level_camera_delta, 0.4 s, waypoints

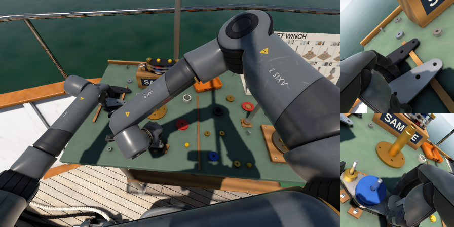R -77 567 280, 0 100 0, 36 0 93, 29, tips 17 23 123, 25 68 124, 6 69 124, -14 43 57. L -314 590 507, -3 100 -1, -8 -1 -100, 55, tips 17 -9 124, 27 -80 125, 6 -82 125, -13 -40 67. Base. Head -10 54. Camera 609, 0 81 59, 100 0 0

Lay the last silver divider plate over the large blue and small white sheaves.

R500502500500500500485t502518495i499492498m500489496r500500500 L500499500500500500483t501486499i500506500m500507499r500500497 B500500500
